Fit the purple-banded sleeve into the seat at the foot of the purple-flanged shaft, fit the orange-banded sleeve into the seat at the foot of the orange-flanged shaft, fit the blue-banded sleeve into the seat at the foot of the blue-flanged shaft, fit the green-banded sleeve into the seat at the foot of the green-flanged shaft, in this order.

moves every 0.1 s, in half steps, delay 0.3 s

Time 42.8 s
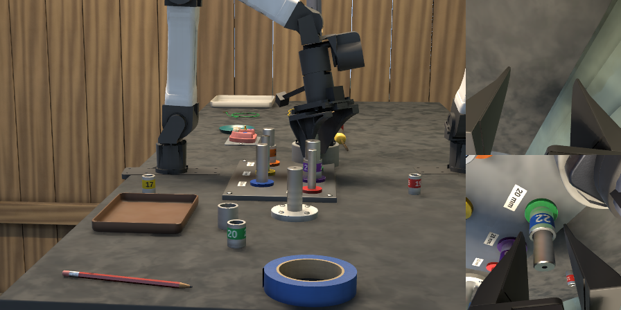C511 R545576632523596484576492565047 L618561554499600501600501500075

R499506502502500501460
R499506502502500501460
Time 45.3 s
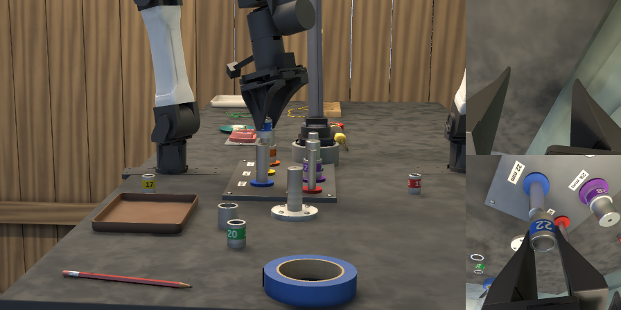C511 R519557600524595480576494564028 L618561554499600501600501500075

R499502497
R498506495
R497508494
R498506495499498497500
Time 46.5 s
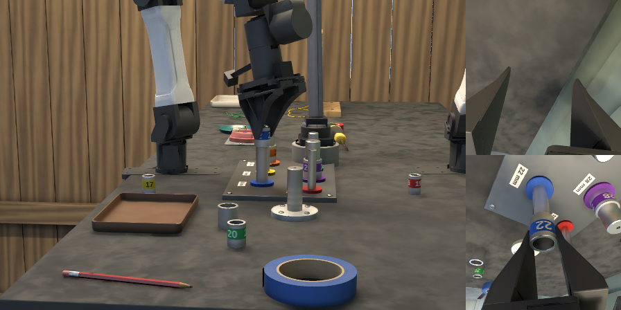C511 R518561599524595480576494565028 L618561554499600501600501500075

R501518498500500500500
R501536498
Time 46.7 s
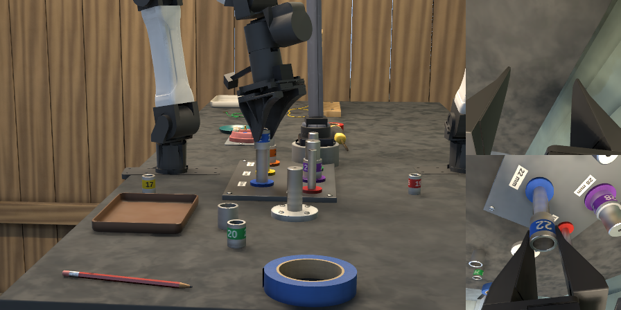C511 R518562599524595480576494565028 L618561554499600501600501500075

R503552499
R504560500
R504562500
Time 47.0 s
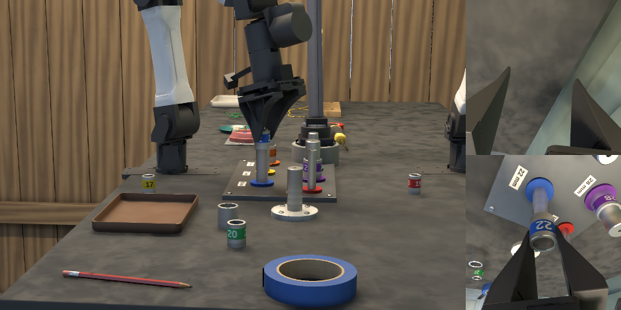C511 R518563599524595480576494565028 L618561554499600501600501500075

R504564502
R504558502
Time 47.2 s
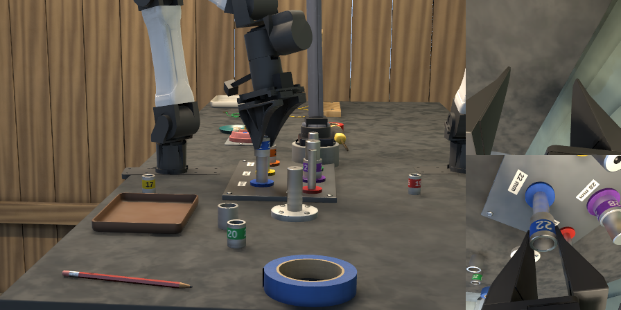C511 R518569599524595480576494565028 L618561554499600501600501500075

R504544502
R502526501
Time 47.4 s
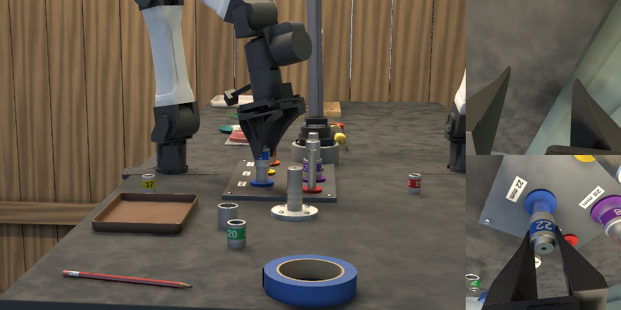C511 R518572599524595480576494564028 L618561554499600501600501500075

R502518501
hold
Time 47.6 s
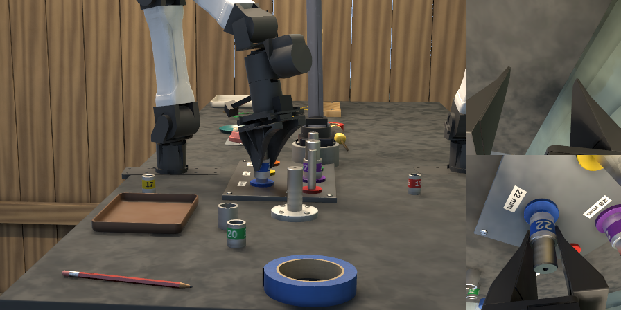C511 R518577599524595480576494564028 L618561554499600501600501500075

hold
R503506499
R503496499501500498519
R504494502
hold
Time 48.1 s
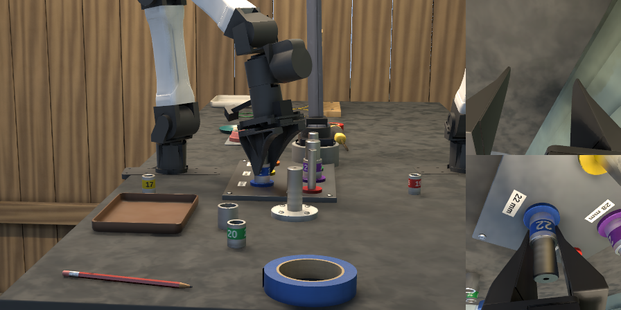C511 R518577599524595480576494564028 L618561554499600501600501500075

hold
hold
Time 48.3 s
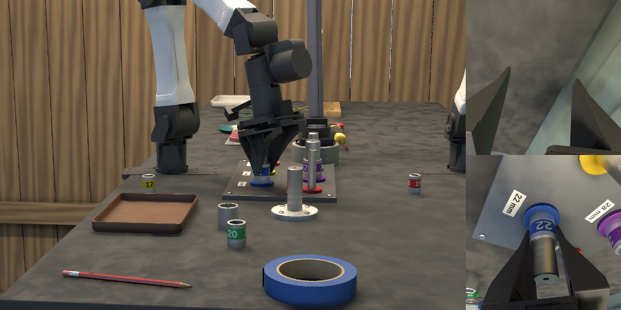C511 R518577600524595481576494565047 L618561554499600501600501500075

R506494497497500496500
hold
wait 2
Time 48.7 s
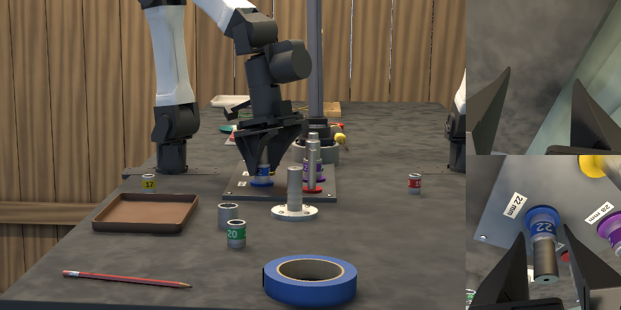C511 R518577600524595481576494565047 L618561554499600501600501500075

R504476497499500497503
R502450496499500497507
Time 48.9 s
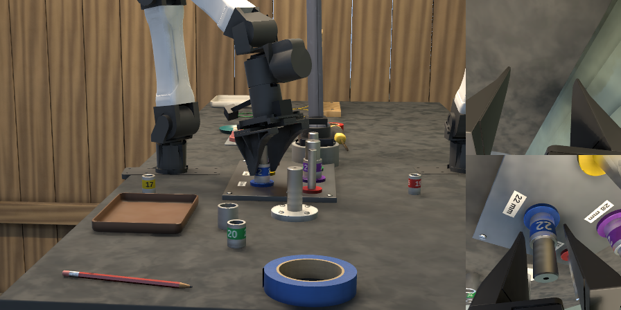C511 R518577600524595480576494564047 L618561554499600501600501500075

R502416492
R498396483498500499500
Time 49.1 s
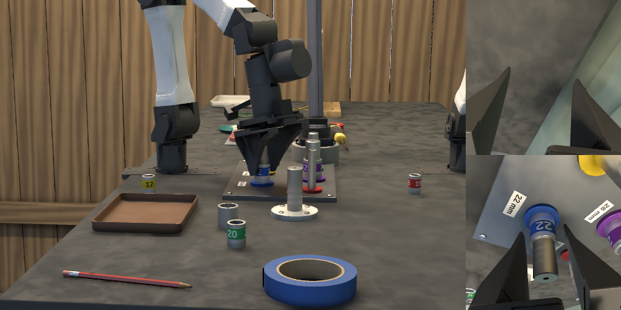C511 R518575599524595480576494564054 L618561554499600501600501500075

R488408449499504502500
R481438411499506502500
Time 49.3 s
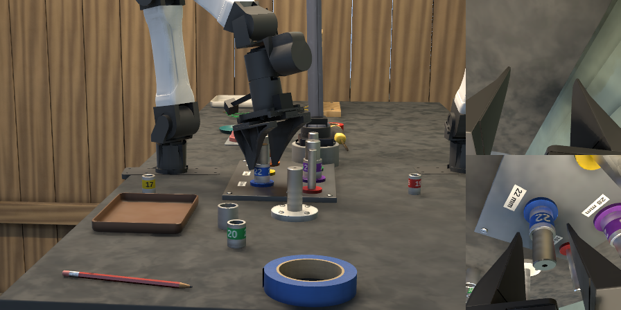C511 R518571599525595480576494565054 L618561554499600501600501500075

R475472379499508502500
R475494365499508502500
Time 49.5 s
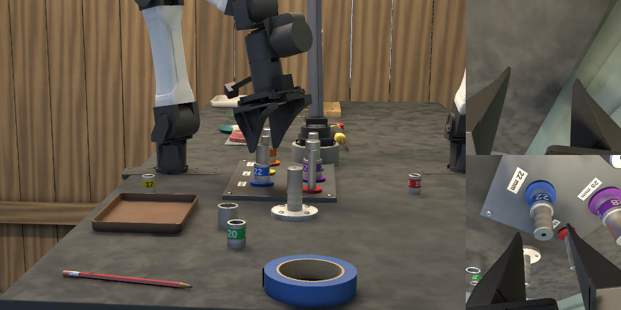C511 R518562596525595479576494564054 L618561554499600501600501500075

R473504365499508502500
R471510364499508502500
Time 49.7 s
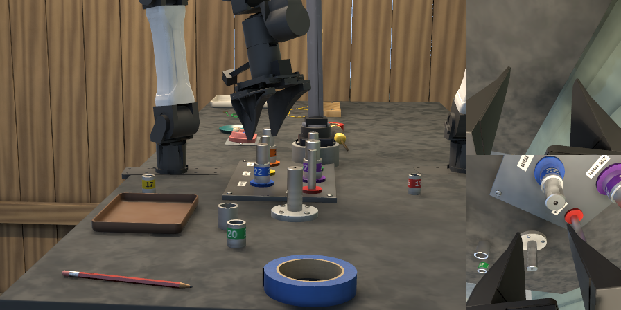C511 R516558586524595478578495563054 L618561554499600501600501500075

R470516365499510502500
R470522367499510502500
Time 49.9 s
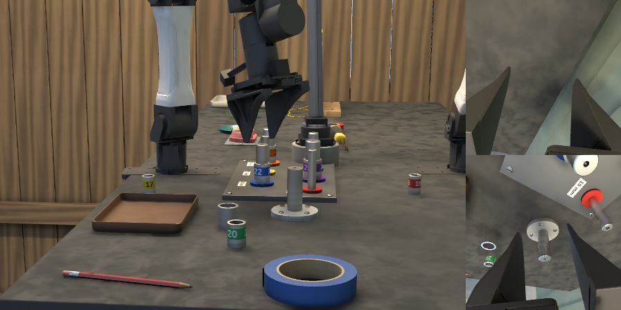C511 R514559574523595477579496561054 L618561554499600501600501500075

R470528372501510503500
R469532373
